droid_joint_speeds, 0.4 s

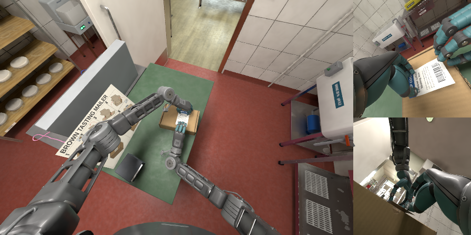R joints 5 5 -61 75 74 77 -70, 473 0 977, 92 -21 -33, 33 -3 94, 26, tips 14 26 124, 21 67 125, 4 67 125, -12 68 122. L joints 53 14 -67 59 86 -58 -60, 573 -15 952, 1 -2 -100, -2 100 -2, 39, tips 11 -21 124, 21 -74 125, 4 -74 125, -13 -75 122. Torso joints 522. Base. Head 5 66. Camera 220 5 1663, 41 3 -91, 8 -100 0

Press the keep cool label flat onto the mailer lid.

[-0.19, 0.09, -0.12, 0.27, -0.07, 0.13, -0.15, 0.73, 0.000, 0.000, 0.000, 0.000, 0.000, 0.000, 0.000, 0.000, 0.000, 0.000, 0.000, 0.000, 0.00, 0.00, 0.00, 0.00, 0.00, 0.00, 0.00, 0.62, 0.007, 0.002, 0.000, 0.000, 0.000, 0.000, 0.000, 0.000, 0.000, 0.000, 0.000, 0.000, -0.001, 0.000, 0.000, 0.000, 0.00, 0.00]
